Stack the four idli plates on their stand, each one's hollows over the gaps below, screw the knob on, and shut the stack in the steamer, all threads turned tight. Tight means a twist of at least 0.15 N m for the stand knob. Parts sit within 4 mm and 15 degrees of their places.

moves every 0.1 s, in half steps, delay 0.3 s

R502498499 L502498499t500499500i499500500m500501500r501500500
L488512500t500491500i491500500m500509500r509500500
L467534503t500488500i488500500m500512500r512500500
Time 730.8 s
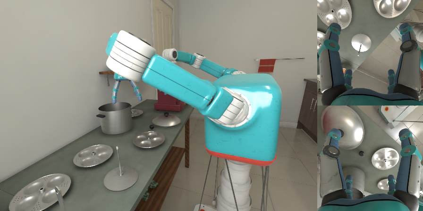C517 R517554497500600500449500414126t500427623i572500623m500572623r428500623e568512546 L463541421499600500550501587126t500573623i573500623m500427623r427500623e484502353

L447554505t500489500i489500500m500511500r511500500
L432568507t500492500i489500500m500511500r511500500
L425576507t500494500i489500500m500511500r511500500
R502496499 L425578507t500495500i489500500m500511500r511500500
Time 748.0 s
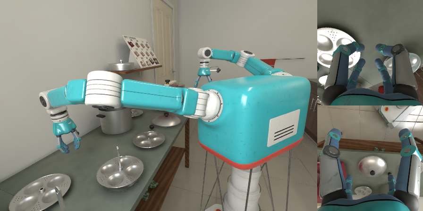C517 R573554516500600500410500455126t500427623i572500623m500572623r428500623e642513528 L403588397507600504518495598034t500524623i524500624m500476623r477500623e462523361

L453520416494484506500
L462526432496486505500
L473526451498490504500
L487516473
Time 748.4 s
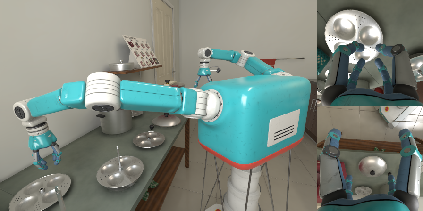C517 R573554516500600500410500456126t500427623i572500623m500572623r428500623e642512528 L392592379503600502506498600034t500524623i524500624m500476623r477500623e461525363

L495502491499498503500
hold
hold
L504520502t500497500i497500500m500503500r503500500
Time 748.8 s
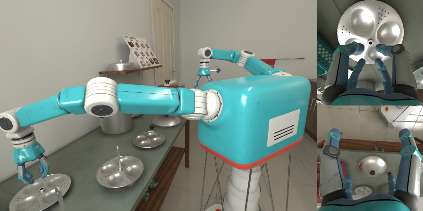C517 R573554516500600500410500456126t500427623i572500623m500572623r428500623e642513528 L387597370501600500500500600034t500524623i524500624m500476623r477500623e458529368

L505542501t500494498i491500497m500509497r509500497
L504550502t500497500i497500500m500503500r502500500
L503544501t500493497i489500496m500510496r510500496
L502538499t500501501i502500501m500498501r498500501
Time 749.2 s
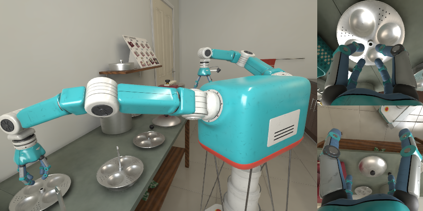C517 R573554516500600500410500456126t500427623i572500623m500572623r428500623e642512528 L387600371500600500500500600032t500522623i523500624m500477623r478500623e458529367

L502534499t500498501i498500501m500502501r502500501
L500522500t500498502i499500502m500500502r501500502
L499510498i497500501m500503501r503500501
Lt500495500i495500500m500504500r505500500
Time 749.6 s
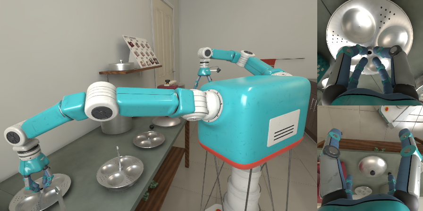C517 R573554516500600500410500456126t500427623i572500623m500572623r428500623e642512528 L388609371500600500500500600020t500517622i515500621m500484621r484500621e457533369

Lt500496500m500505500
L502498499t500491496i488500494m500511494r512500494
Lt500485490i477500485m500522486r522500485
Lt500483489i474500482m500525483r525500483
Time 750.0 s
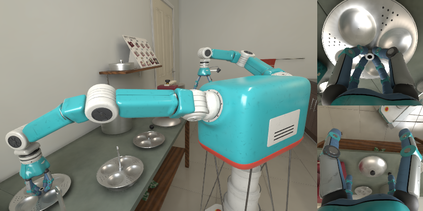C517 R573554516500600500410500456126t500427623i572500623m500572623r428500623e642512528 L388612371500600500500500600016t500514623i514500624m500485623r486500623e456535370

Lt500486491i478500485m500521487r521500486
Lt500483489i474500482m500525483r525500483
Lt500482488i472500480m500527481r527500481e499506494
L500496500i472500479r527500480
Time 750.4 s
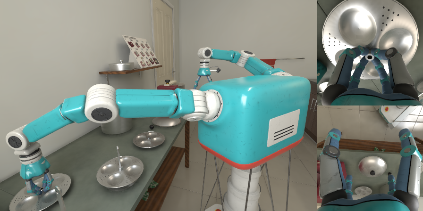C517 R573554516500600500410500456126t500427623i572500623m500572623r428500623e642513528 L388613371500600500500500600011t500511622i512500622m500487622r488500622e456534370

Lm500527480e503506489
hold
L501496497e502510487
Lm500527481e501514486
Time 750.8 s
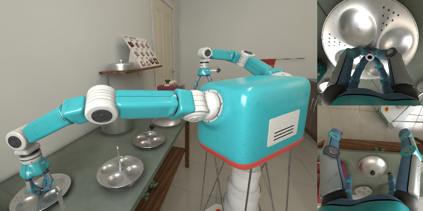C517 R573554516500600500410500456126t500427623i572500623m500572623r428500623e642513528 L388613371500600500500500600011t500511622i512500622m500487622r488500622e456535369

hold
Le501504495
L500494504e499510491
L501496502e502514487
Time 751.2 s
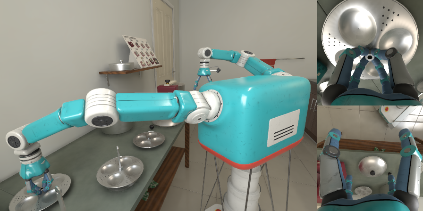C517 R573554516500600500410500456126t500427623i572500623m500572623r428500623e642513528 L388613370500600500499500600011t500511622i512500622m500487622r488500622e457537367

Le501512490
hold
Le500510493
Le505512488
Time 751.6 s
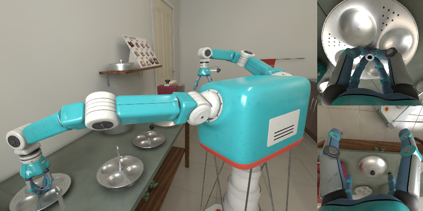C517 R573554516500600500410500456126t500427623i572500623m500572623r428500623e642512528 L388613371500600500499500600011t500511622i512500622m500487622r488500622e457539365

Le501514490
L500496500500502500500e502516492
R500498500 L499496503e502520492
Le504520491
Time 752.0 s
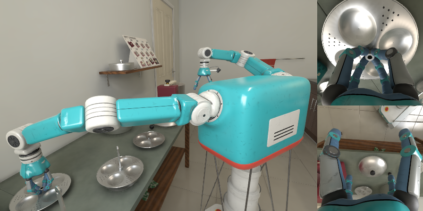C517 R573554516500600500410500456126t500427623i572500623m500572623r428500623e642513528 L388613371500600500499500600011t500511622i512500622m500487622r488500622e458541363

Le504520491
Le504522491
L500494500e502522492
Le502524492
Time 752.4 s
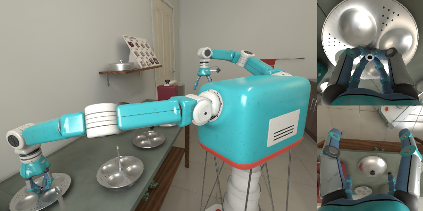C517 R572554516500600500410500456126t500427623i572500623m500572623r428500623e642513528 L388613371500600500500500600011t500511622i512500622m500487622r488500622e458545361

Re501502502 Le501528495
Le504534495
L501498497e504534500
L499496498e504528502
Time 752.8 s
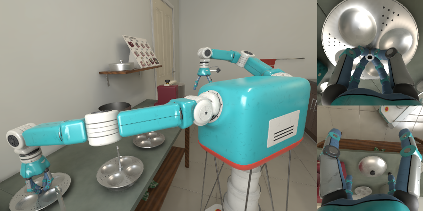C517 R572554516500600500410500456126t500427623i572500623m500572623r428500623e642513528 L388612371500600500500500600010t500511622i512500622m500487622r488500622e459549360

Le503528505
hold
hold
hold
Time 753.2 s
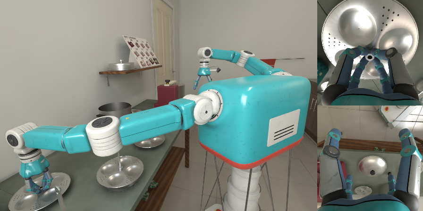C517 R573554516500600500410500456126t500427623i572500623m500572623r428500623e642512528 L388613371501600500500500600010t500511622i512500622m500487622r488500622e459556359

L503464501499504503500
L504430502499508503500
L511406503500514500500e504460486
L518396503500516500500
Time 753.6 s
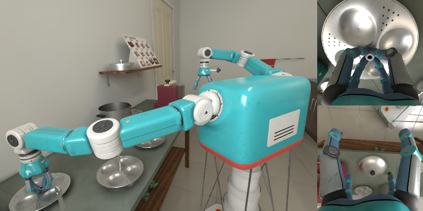C517 R572554516500600500410500456126t500427623i572500623m500572623r428500623e642513528 L388612371501600500500500600010t500511622i512500622m500487622r488500622e459558360

L532394507500518500500
L549400513499518498500
L566414517501518497500
L578428519502518499500e531488447
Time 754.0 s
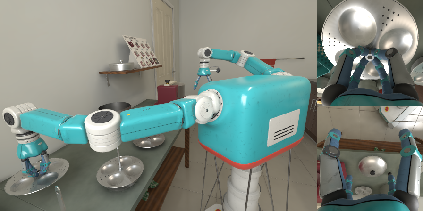C517 R572554516500600500410500456126t500427623i572500623m500572623r428500623e642513528 L390592371499600500510500599010t500511622i512500622m500487622r488500622e460550356

L591446521500516500500e539490440
L600460525500516500500e542488441
L606476526502516499500e539498447
L607488525501516497500e533516458
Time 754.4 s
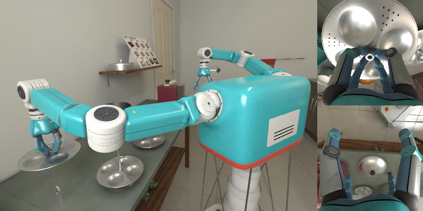C517 R572554516500600500410500456126t500427623i572500623m500572623r428500623e642513528 L402577375500600500522500597011t500511622i512500622m500487622r488500622e466544346

L609494524501518497500e530528464
L608498527502518499500e531516466
L608500527502516499500e530504468
L607504525501516497500e526506473
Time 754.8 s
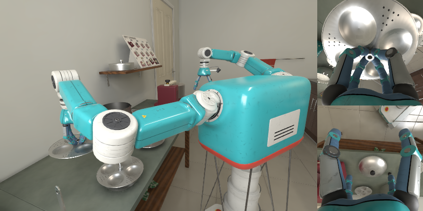C517 R573554516500600500410500456126t500427623i572500623m500572623r428500623e642513528 L427571381499600499536501593010t500511622i512500622m500487622r488500622e474544335

L588512520501514497500
L563518516502510496500
L534512510
hold
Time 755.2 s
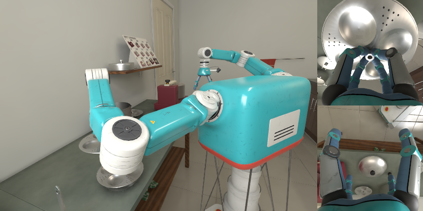C517 R573554516500600500410500456126t500427623i572500623m500572623r428500623e642513528 L450571387498600499548502588010t500511622i512500622m500487622r488500622e480546328

L502498499500500500500
hold
hold
hold
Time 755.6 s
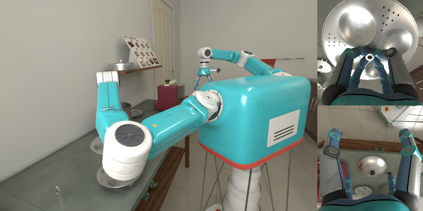C517 R573554516500600500410500456126t500427623i572500623m500572623r428500623e642513528 L456574388500600500550500586010t500511622i512500622m500487622r488500622e482548327

L500496500
L498496501
hold
hold
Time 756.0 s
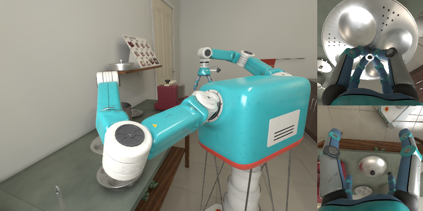C517 R573554516500600500410500456126t500427623i572500623m500572623r428500623e642513528 L456574388499600500550501586010t500511622i512500622m500487622r488500622e482548327

hold
L501500497
L501504497
L502506496
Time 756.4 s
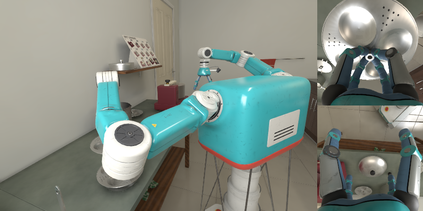C517 R573554516500600500410500456126t500427623i572500623m500572623r428500623e642513528 L456574389499600500550501586010t500511622i512500622m500487622r488500622e482548327

L503508498
L502508499
L502508499
L502508499
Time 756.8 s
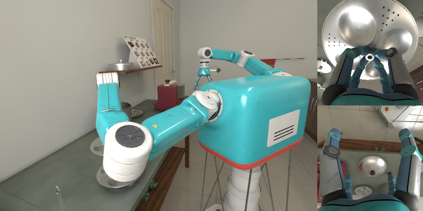C517 R573554516500600500410500456126t500427623i572500623m500572623r428500623e642513528 L456575388499600500550501586010t500511622i512500622m500487622r488500622e482549327

L500508500
L499508498
L502510499
L502506499502500499500
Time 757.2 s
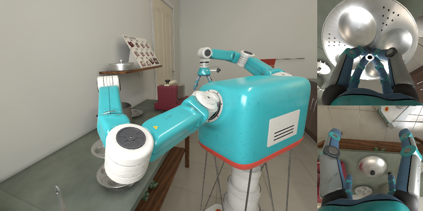C517 R573554516500600500410500456126t500427623i572500623m500572623r428500623e642513528 L456578388499600500550501586010t500511622i512500622m500487622r488500622e483550326

hold
L500498500
hold
hold
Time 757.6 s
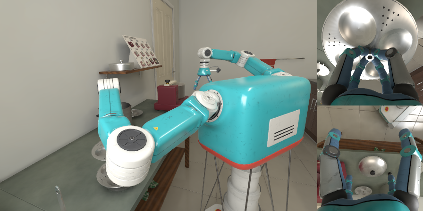C517 R573554516500600500410500456126t500427623i572500623m500572623r428500623e642513528 L456580388500600500550500586010t500511622i512500622m500487622r488500622e483551326

L501518497
L501540497
L501550497
L502548499
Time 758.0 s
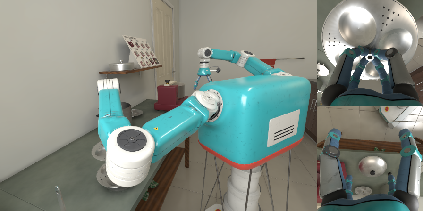C517 R573554516500600500410500456126t500427623i572500623m500572623r428500623e642513528 L456580388500600500550500586010t500511622i512500622m500487622r488500622e483551326

L500548500
L500544500e509506492
L502534499
L502524499t500486491i478500485m500521486r521500486
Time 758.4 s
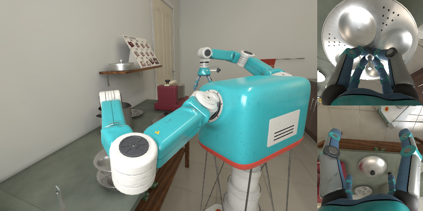C517 R573554516500600500410500456126t500427623i572500623m500572623r428500623e642513528 L456590388500600500550500586010t500511622i512500622m500487622r488500622e486554324

L500512500t500495497i492500496m500508496r508500496
Lt500501500i501500500m500499500r499500500
Lt500502500i502500500m500498500r498500500
Lt500503500i503500500m500497500r497500500
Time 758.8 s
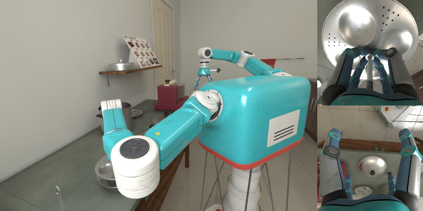C517 R573554516500600500410500456126t500427623i572500623m500572623r428500623e642513528 L456599388500600500550500586011t500511622i512500622m500487622r488500622e487555323

Lt500504500i503500500m500497500r497500500
Lt500507500i506500500m500494500r494500500
hold
Lt500504501m500496501r495500501
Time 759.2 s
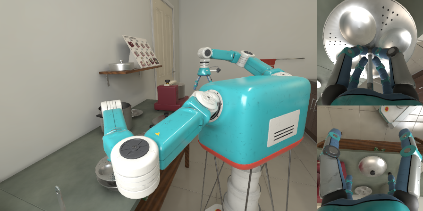C517 R573554516500600500410500456126t500427623i572500623m500572623r428500623e642513528 L456599388500600500550500586017t500515622i515500623m500484622r485500622e487555323

Li503500501
hold
hold
hold
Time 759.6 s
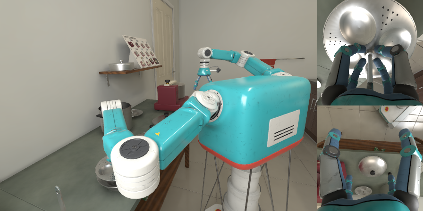C517 R573554516500600500410500456126t500427623i572500623m500572623r428500623e642513528 L456599388500600500550500586028t500521623i520500623m500479623r480500623e487555323

L502470499
L502440499
L502416499498500501500
L499404498498498501500t500503500i502500500m500498500r498500500
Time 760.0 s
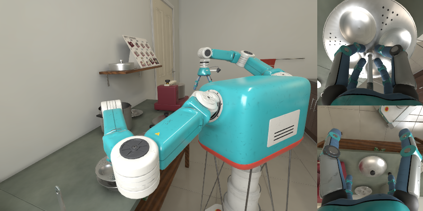C517 R573554516500600500410500456126t500427623i572500623m500572623r428500623e642513528 L456599388500600500550500586029t500521623i521500623m500479623r479500623e487555323

L495402487500492500500
L491412468500484500500t500502500r498500500
L484434440500480500500e522478482
L477456421500478500500e544470465
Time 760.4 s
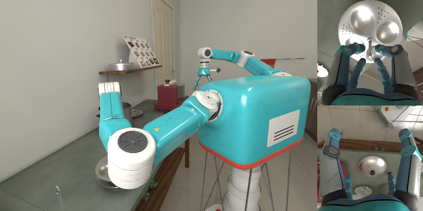C517 R573554516500600500410500456126t500427623i572500623m500572623r428500623e642513528 L456580388499600500549501587031t500522623i522500623m500478623r478500623e484551325

L478474423498480501500e545474467
L483486438498484501500e534484478
L487492466
L495496487
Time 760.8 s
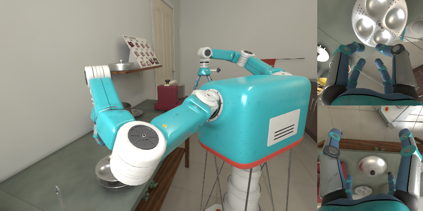C517 R573553516500600500410500456126t500427623i572500623m500572623r428500623e642512528 L453569377499600500537500593034t500524623i523500624m500477623r477500623e488547322

L501498497500500500500
hold
hold
hold
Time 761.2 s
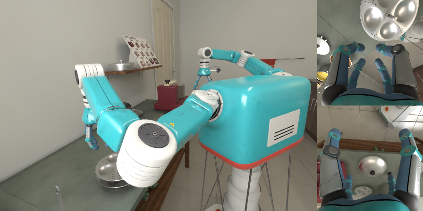C517 R573554516500600500410500456126t500427623i572500623m500572623r428500623e642513528 L450567368499600500531501595034t500524623i523500624m500477623r477500623e493545319

hold
L500500500
hold
hold
